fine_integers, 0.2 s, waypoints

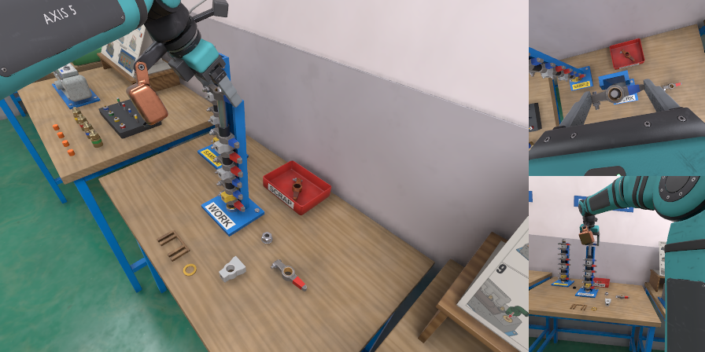R 659 445 368, 50 5 -87, 10 -99 0, 91. Base. Camera 406 -83 633, 43 63 -65, 82 -57 0
65872,44505,36754,-30022,-1497,-8070,9085,0,0,0

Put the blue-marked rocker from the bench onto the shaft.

65872,44505,30954,-30042,-1558,-8007,8106,-4,-2,1
